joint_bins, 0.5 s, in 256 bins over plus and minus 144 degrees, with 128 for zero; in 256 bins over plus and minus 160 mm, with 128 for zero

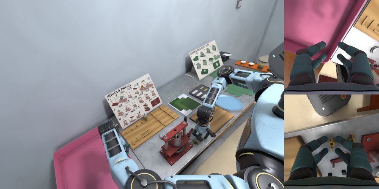R joints 74 40 -107 126 -117 76 -153, 307 -99 23, -1 0 -100, 44 90 0, 17, tips 19 -17 131, 19 16 131, -19 17 131, -19 -17 131. L joints 104 47 -114 73 -77 80 -57, 564 330 175, 0 0 -100, 18 -98 0, 28, tips 18 22 131, 19 -22 131, -19 -23 131, -19 23 131. Torso joints 691. Base. Camera 161 458 832, 59 -53 -61, -75 -64 -17

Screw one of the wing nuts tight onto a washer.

128 128 128 128 128 128 128 16 128 132 128 128 124 128 128 124 128 128 133 128 128 128 128 128 128 128 128 65 128 128 128 128 128 128 128 128 128 128 128 128 128 128 128 128
